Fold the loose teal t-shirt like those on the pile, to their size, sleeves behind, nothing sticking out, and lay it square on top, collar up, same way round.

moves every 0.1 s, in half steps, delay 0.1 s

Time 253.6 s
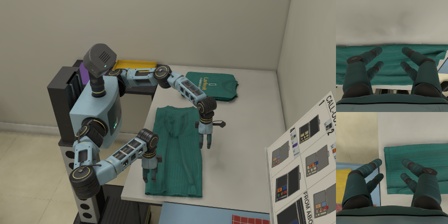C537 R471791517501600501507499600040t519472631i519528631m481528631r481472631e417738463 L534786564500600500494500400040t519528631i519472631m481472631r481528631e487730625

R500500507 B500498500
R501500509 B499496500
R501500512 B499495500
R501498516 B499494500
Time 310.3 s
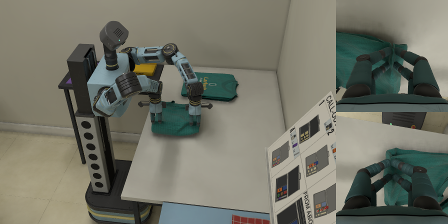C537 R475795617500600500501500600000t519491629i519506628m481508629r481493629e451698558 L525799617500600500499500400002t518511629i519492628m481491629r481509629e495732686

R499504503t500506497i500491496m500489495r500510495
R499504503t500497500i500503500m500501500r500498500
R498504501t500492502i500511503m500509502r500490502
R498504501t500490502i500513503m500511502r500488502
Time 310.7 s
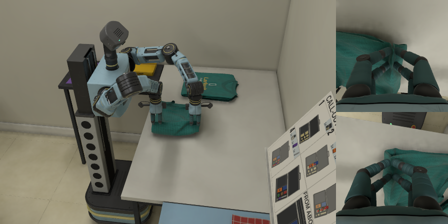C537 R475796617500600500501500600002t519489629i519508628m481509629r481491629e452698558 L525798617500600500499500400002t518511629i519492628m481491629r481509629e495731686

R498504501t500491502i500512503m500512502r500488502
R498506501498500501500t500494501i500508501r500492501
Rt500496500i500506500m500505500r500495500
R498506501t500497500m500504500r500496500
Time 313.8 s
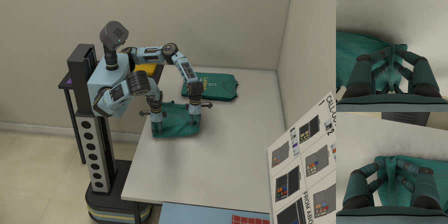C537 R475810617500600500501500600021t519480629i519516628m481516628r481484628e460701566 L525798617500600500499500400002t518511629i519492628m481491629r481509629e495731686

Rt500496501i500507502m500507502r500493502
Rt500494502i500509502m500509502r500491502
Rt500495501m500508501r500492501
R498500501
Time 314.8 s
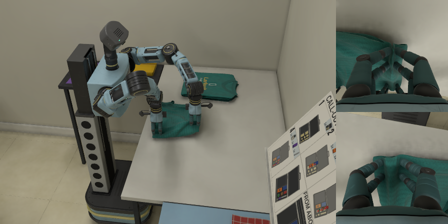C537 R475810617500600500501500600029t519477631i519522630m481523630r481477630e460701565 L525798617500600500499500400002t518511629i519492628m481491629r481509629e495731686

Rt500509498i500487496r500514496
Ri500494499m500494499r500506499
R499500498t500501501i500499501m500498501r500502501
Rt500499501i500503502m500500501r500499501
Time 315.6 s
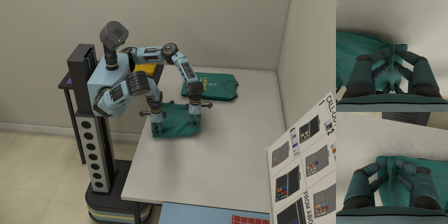C537 R475810616500600500501500600018t519482631i519516630m481516631r481484631e460701565 L525798617500600500499500400002t518511629i519492628m481491629r481509629e495731686

R498498501t500514495i500479491m500479491r500521491
Rt500518492i500473486m500473486r500527486
Rt500516493i500477487m500475486r500525487
Rt500515493m500475486r500524487
R498498501t500518491i500474484m500472482r500528483
Rt500520489i500471481m500469479r500530480
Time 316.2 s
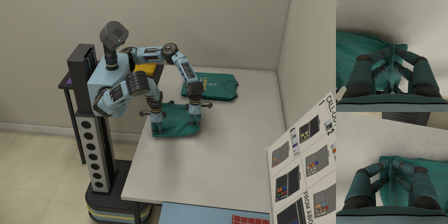C537 R475810616500600500501500600001t519489629i519507628m481510629r481491628e459701565 L525798617500600500499500400002t518511629i519492628m481491629r481509629e495731686

Ri500471480m500468478r500531479
Rt500521489i500471480
R498498501
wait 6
R498494501 L497498502499500498500
R498490501
R498480501
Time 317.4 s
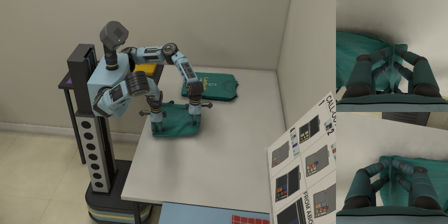C537 R475810616500600500501500600001t519490629i519506628m481510629r481492628e459701565 L525798617500600500499500400002t518511629i519492628m481491629r481509629e495731686

R497472502
R498464504
R498460504
R498460504 L498500501
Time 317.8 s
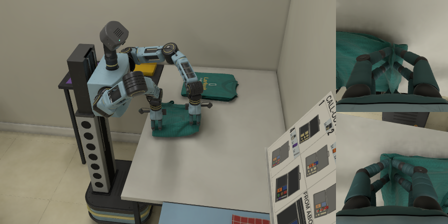C537 R475805616500600500501500600001t519490629i519506628m481510629r481492628e457700563 L525798617500600500499500400002t518511629i519492628m481491629r481509629e495731686

R498458504 L498498501
R498458504 L499492503
R497458507 L498484504
R497458507 L497474507
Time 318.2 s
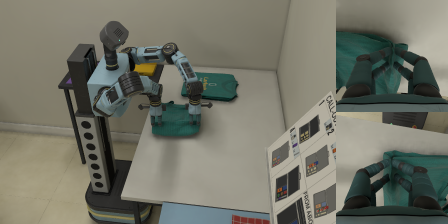C537 R475799617500600500501500600001t519490629i519506628m481510629r481492628e453698560 L525798617500600500499500400002t518511629i519492628m481491629r481509629e495731686

R498458508 L497466507
R499458510 L498460508
R499458510 L498458508
R498460508 L497458509
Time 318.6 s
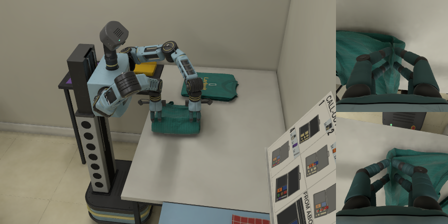C537 R475792618500600500501500600001t519490629i519506628m481510629r481492628e450697558 L525793617500600500499500400002t518511629i519492628m481491629r481509629e495729687

R498464508 L497460509
R498470508 L496464508
R498478508 L497470507
R499486506
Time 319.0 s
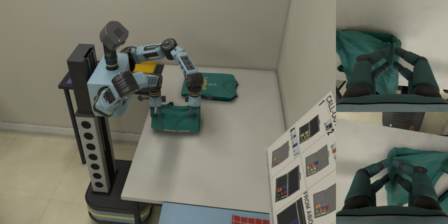C537 R475787619500600500501500600001t519490629i519506628m481510629r481492628e448696557 L525787618501600500499500400002t518511629i519492628m481491629r481509629e495726689

hold
hold
L498498501
hold
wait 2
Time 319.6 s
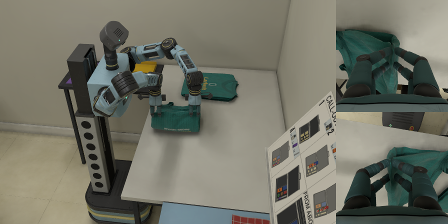C537 R475785619500600500501500600001t519489629i519506628m481510629r481492628e448696557 L525785619500600500499500400002t518511629i519492628m481491629r481509629e494725689

hold
R498498501501500497500
R498494504 L498492504
R498486508 L498486508
R498476516 L498476516
R497468521 L497468521
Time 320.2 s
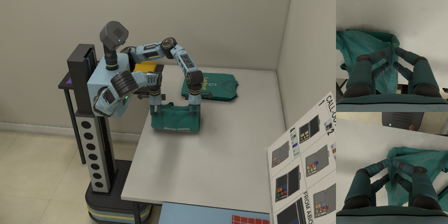C537 R475784620501600500501500600001t519490629i519506628m481510629r481492628e447696557 L525784619500600500499500400002t518511629i519492628m481491629r481509629e494724690

R498462526 L499462527
R498458530 L498458530
R498456533 L499456534i500530479e497476524
R499456534 L499456534e494476528
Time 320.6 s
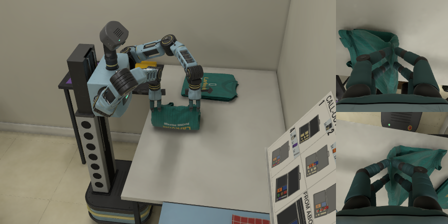C537 R475778624501600500501500600001t519489629i519506628m481510629r481492628e446694559 L525778623500600500499500400002t518511629i519492628m481491629r481509629e494722693

R498458537 L498456537501500502500e494478528
R498458537 L498458537e494480528
R499460539 L499460539
R499460539 L499460539
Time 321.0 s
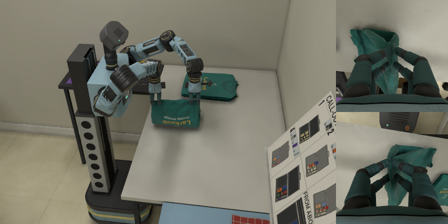C537 R475771629501600500501500600001t519489629i519506628m481510629r481492628e446692562 L525771629500600500499500400002t518511629i519492628m481491629r481509629e493718698

R499462539 L499460539
R498462540 L499462539
R499466539 L499464539
R498468537 L499468539
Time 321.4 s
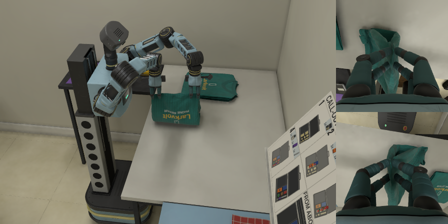C537 R475766635501600500501500600001t519489629i519506628m481510629r481492628e447691567 L525766634500600500499500400002t518511629i519492628m481491629r481509629e492715703

R499476532 L499474532
R498482523 L499482524
R498488516 L497490514
L497494507
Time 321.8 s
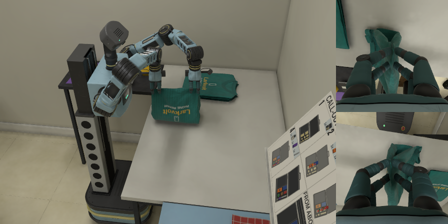C537 R475762640501600500501500600001t519489629i519506628m481510629r481492628e448689571 L526761640500600500499500400002t518511629i519493628m481491629r481509629e491713708

hold
hold
hold
R497500499
hold
L497500499
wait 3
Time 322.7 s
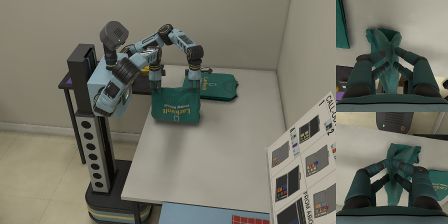C537 R475761641501600500501500600001t519489629i519506628m481510629r481492628e448689571 L525761640500600500499500400002t518511629i519493628m481491629r481509629e491713708

R498496501 L497498499
R498490501e500492500 L497490499e501492497
R497478499e500480500 L497478499e499480498
R497464499e502464499 L497464499e500464500
R497450499e502452499 L497450499e502452499
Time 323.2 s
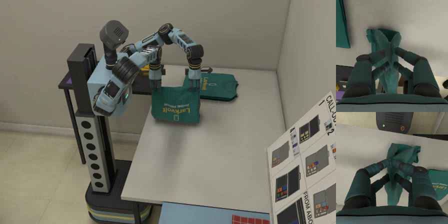C537 R475759641501600500501500600001t519490629i519506628m481510629r481492628e447688571 L525759640500600500499500400002t518511629i519493628m481491629r481509629e491712708

R497438499e502444499 L497436499e499444498
R498430501e499442498 L498428501e498440497
R498432501e499444498 L498432501e498440497
R497436499e500444500 L498436501e499444498
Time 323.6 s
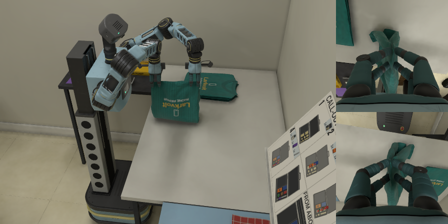C537 R475750641501600500501500600001t519489629i519506628m481510629r481492628e447680571 L525750640500600500499500400002t518511629i519493628m481491629r481509629e491704708

R497442499e502444499 L497440499e502444499
R497442499e502442499 L497440499e502444499
R498442501e503442501 L497442499e502442499
R498440501e501442502 L498442501e500442500
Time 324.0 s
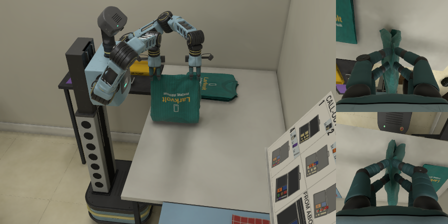C537 R475740641501600500501500600001t519489629i519506628m481510629r481492628e447671571 L525740640500600500499500400002t518511629i519493628m481491629r481509629e491694708

R498440501e500444500 L498440501e500444500
R497444499e502446499 L498444501e500446500
R496446501e502446499 L497444499e502446499
R496444501e502444499 L497444499e502446499
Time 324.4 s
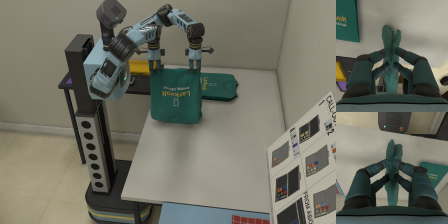C537 R475731641501600500501500600001t519489629i519506628m481510629r481492628e447662571 L526731640500600500499500400002t518511629i519493628m481491629r481509629e491685708

R498442501e503444501 L497442499e502444499
R498442501e502444499 L497440502e500444500
R498444501e502446499 L497442502e500444500
R497446499e502446499 L497446502e500446500
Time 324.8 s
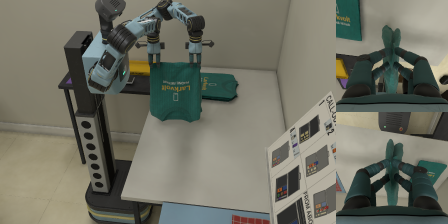C537 R475722641501600500501500600001t519489629i519506628m481510629r481492628e447653571 L526722640500600500499500400002t518511629i519493628m481491629r481509629e491676708

R497452499e503446501 L497452499e503448501
R497462499e504450502 L497462499e503456501
R497476499e504468502 L497476499
Re503484501
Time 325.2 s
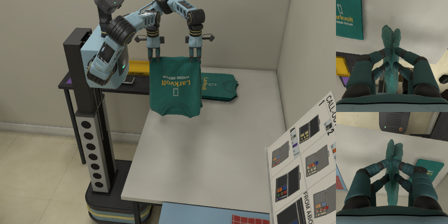C537 R475715641501600500501500600001t519489629i519506628m481510629r481492628e447644571 L525715640500600500499500400002t518511629i519493628m481491629r481509629e491667708

hold
hold
hold
hold
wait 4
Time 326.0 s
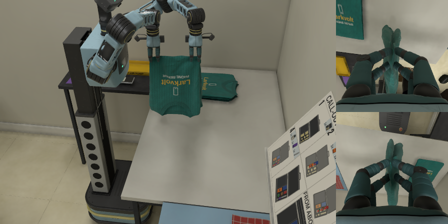C537 R475714641501600500501500600001t519489629i519506628m481510629r481492628e447642571 L525714640500600500499500400002t518511629i519493628m481491629r481509629e491665708

B500500501
B502501509
B505502522
B509504537
B512505551
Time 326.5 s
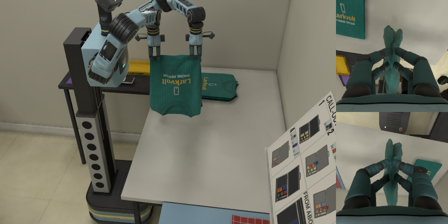C537 R476714643501600500497500600001t519489629i519506628m481510629r481492628e450642573 L527714645500600500503500400002t518511629i519493628m481491629r481509629e491665711

B515506563
B516507571
B517508576
B518508577
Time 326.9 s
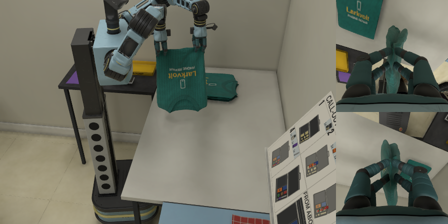C537 R483714656501600500482500598001t519490629i519506628m481510629r481492628e469642583 L532714665500600500518500402002t518511629i519493628m481491629r481509629e485666726

L494496502 B518508576
B516507571
B514506563
B512505552
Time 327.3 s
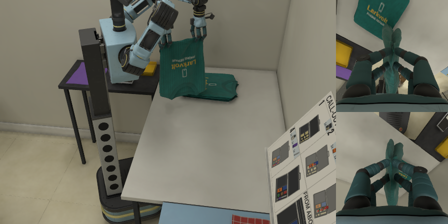C537 R487714677501600500459500591001t519490629i519506628m481509629r481492628e489642600 L533714698500600500541500409002t518511629i519493628m481491629r481509629e474665744

B509504539
B506502524
hold
hold
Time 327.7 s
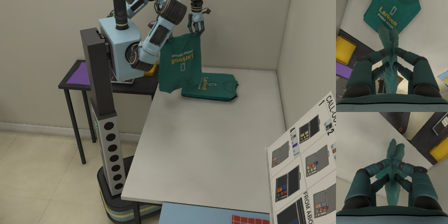C537 R487714687501600500450500587001t519490629i519506628m481509629r481492628e498642612 L531714712500600500550500413002t518511629i519493628m481491629r481509629e467665752

hold
hold
hold
hold
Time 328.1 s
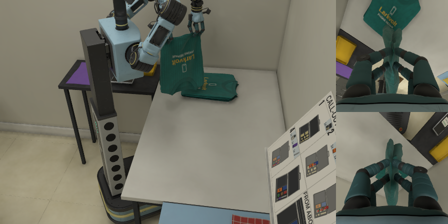C537 R487714685501600500450500587001t519490629i519506628m481509629r481492628e499642612 L531714710500600500550500413002t518511629i519493628m481491629r481509629e467665752

hold
hold
R502498499499498498500 L500498500499498498500
R506500498497496499500 L504498502496498498500
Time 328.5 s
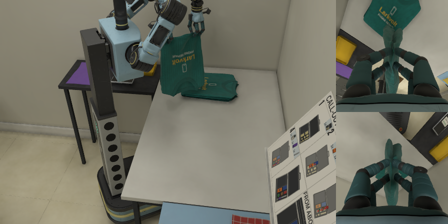C537 R487714686501600500450500587001t519490629i519506628m481509629r481492628e499642612 L531714711500600500550500413002t518511629i519493628m481491629r481509629e467665752

R514500500494496499500 L509498506495496496500
R520500501493494497500 L514498510492494496500
R527500501491492494500 L518498512491492494500
R530498502490492492500 L522500514491490494500
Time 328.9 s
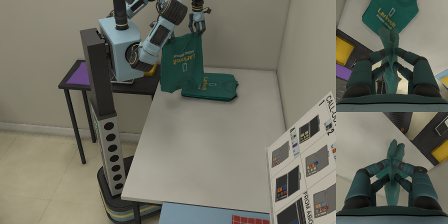C537 R490714686501600498449502586001t519490629i519506628m481509629r481492628e499642613 L533714712501600498551497414002t518511629i519493628m481491629r481509629e467666753

R534498501487490492500 L525498517490490492500
R540498502486490490500i500470480 L529498519487488492500
R547500502485488488500 L533498521485488488500
R551500505485486488500m500468478 L537500523484486487500
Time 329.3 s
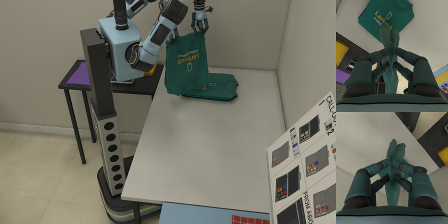C537 R496714686506599491444511582000t519490629i519506628m481509629r481492628e500643616 L538714715506599491556489418002t518511629i519493628m481491629r481509629e467668754

R555500504484484487500 L541500526484484487500
R557500503481484486500 L544498526483484485500
R562500502483484485500t499521488 L544498526483484485500
R563500504482482483500r500531478 L543500524482484483500
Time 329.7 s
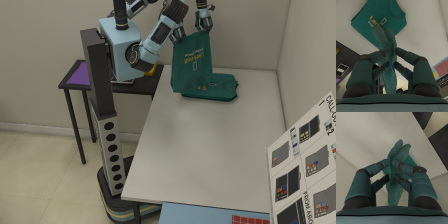C537 R506714687514598483439522576000t519489629i519505628m481509629r481492629e501644621 L545714719514598483561478424002t518511629i519493628m481491629r481509629e467670757

R563500504483482482500 L543500524482482483500
R563500504483482482500 L543500524483482482500
R563498504483484482500 L543500524484482484500r500467477
R564500503483484482500 L543498524484482484500
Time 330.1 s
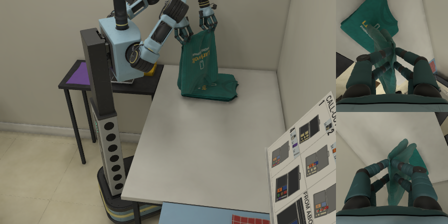C537 R517714688524594475434535567000t519489629i519505628m481509629r481492629e501645626 L552714723524594475566465433001t518511629i519493628m481492628r481510629e467673759

R564500503485484481500 L543500524483484482500
R564500503485482481500 L543498524485482481500m500531479
R563500504485482481500 L543500524485482481500i500529480
R564500506485482481500 L540500524485482481500
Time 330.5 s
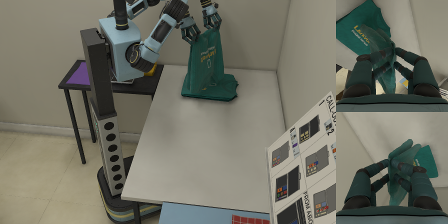C537 R526714688534589470433545559000t519489629i519505628m481509629r481492629e501647630 L559714726534589470567455441001t518511629i519494627m481492628r481510629e467676761

R564500506487482480500 L540500524487482480500
R564500506487482480500 L539500522487482480500
R564500506488482479500 L539500522487482480500t501477487
R564500506487482477500 L539500522486482478500
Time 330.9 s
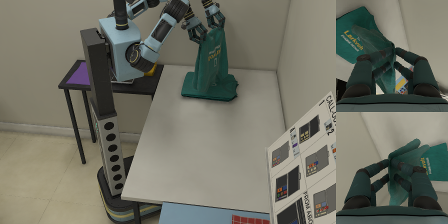C537 R538714690547582467433557547000t519489629i519505628m481509629r481492629e502649634 L567714731547582467567443453001t518511629i519494627m481492628r481510629e466679763

R564500506487482477500 L539500522487482477500
R565500505488482479500 L539500522487482477500
R567500506488482479500 L538500521488482479500e502512503
R567500506490482478500 L538500521488482479500
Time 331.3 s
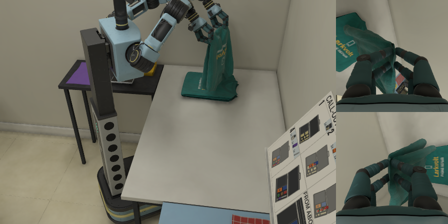C537 R549714691559574467436568536000t518489629i519505628m481509629r481492629e502650637 L574714735559573467564432464001t518511629i519494627m481492628r481510630e466682765

R567500506490482478500 L539500519491482479500
R565500505490482478500e522524507 L541500518491482479500
R565502505491482479500e532530501 L542500516491484479500
R567502503493484478500e538536496 L542502513491484479500
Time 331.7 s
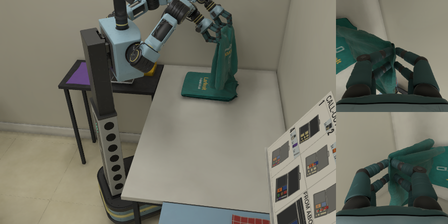C537 R561714692570564469441577526000t518489629i519505628m481509629r481491629e503653639 L581714738570565469559424474001t518511629i519494627m481492628r481510630e466684765

R570502504494484480500e540538495 L544502512493484478500
R572502503494484480500e539540493 L544502512494484480500
R572504503495484482500e539542493 L545502511494486480500
R570504501495484482500e538544492 L545502511495486482500
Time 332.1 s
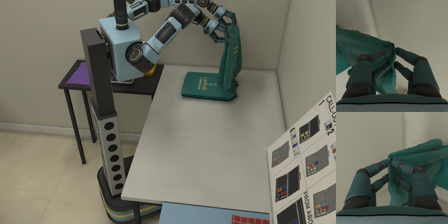C537 R572715694579556473447583518000t518489629i519505628m481508629r481491629e509658638 L589715741579555473552417482001t518511629i519494627m481493628r481510630e468687764

R569504502495486482500e536546493 L545502511495486482500
R566504502497486481500e534546494 L546504508496486483500
R563504501498488482500e528540496 L542502506496488483500
R558504500497490485500e526538495 L539504505496488486500
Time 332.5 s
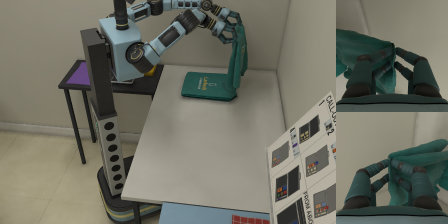C537 R584715695585547477454588512000t518489629i519505628m481508629r481491629e515665637 L597716743585547477546412488001t518511629i519494627m481493628r481510630e472690760

R552504499498490487500e524538496 L534502504497490488500
R545504499498492489500e519534497 L531502503498490489500
R538504499499492491500e517530496 L526500502498492489500
R532502501499494491500e513528498 L522502500499494491500
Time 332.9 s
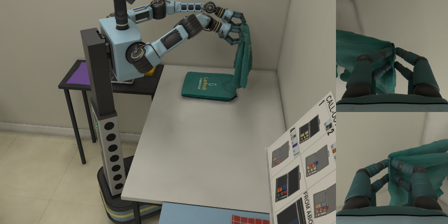C537 R592716695589542480459591509000t518489629i519505628m481508629r481491629e518670636 L603716744589542481541409491001t518511629i519494627m481493628r481510630e477694754

R525500498500494493500e514526500 L514500500498496494500
R521500498e511524498 L510502501499496496500
Re508518502 Lr500466476
R504498499501498497500
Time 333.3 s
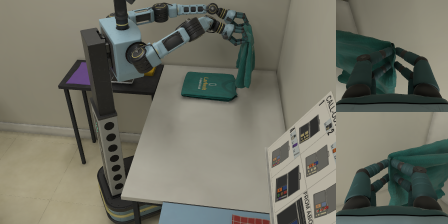C537 R598716695591538483462592507000t518489629i519505628m481508629r481491629e520673635 L607716745591538483538408493001t518511629i519494627m481493628r481510630e480697747

hold
hold
hold
R496498498
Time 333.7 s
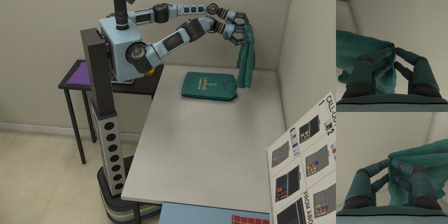C537 R598716695591538484463593507000t518489629i519505628m481508629r481491629e521674635 L608717745591538483537407493001t518511629i519494627m481493628r481510630e480697746

hold
hold
hold
hold
hold
